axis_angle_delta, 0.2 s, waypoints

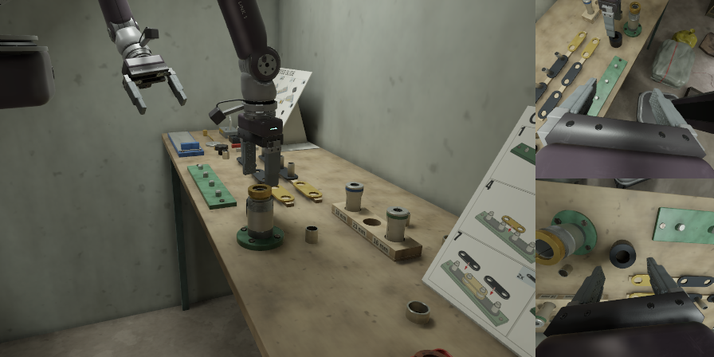R 476 -244 94, 3 4 -100, 10 99 4, 75. L 403 32 219, 7 -68 -73, -99 1 -10, 94. Base. Camera -12 -846 347, 61 72 -32, 76 -65 0

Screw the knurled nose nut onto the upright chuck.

right position: -0.2 -0.1 -1.5; rotation: -0.27 0.21 0.94 8.0
left position: 0.0 0.0 0.0; rotation: -0.71 -0.52 -0.47 0.1
base: 0.0 0.0 0.0
